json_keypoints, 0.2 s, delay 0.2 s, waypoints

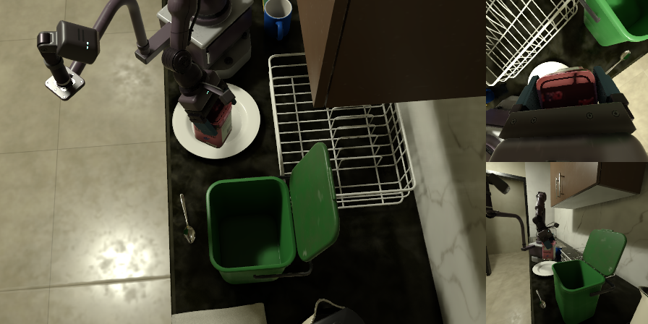R 272 -262 252, 49 11 -87, 22 -97 0, 81. Camera 763 -743 1438, -28 32 -90, 76 65 -1
{"arm": {"points": [213.5, -274.7, 356.1, 260.5, -212.2, 252.0, 283.2, -310.9, 252.2]}}

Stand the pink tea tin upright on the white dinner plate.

{"arm": {"points": [174.6, -228.8, 282.7, 216.1, -165.8, 178.8, 246.7, -251.8, 179.0]}}
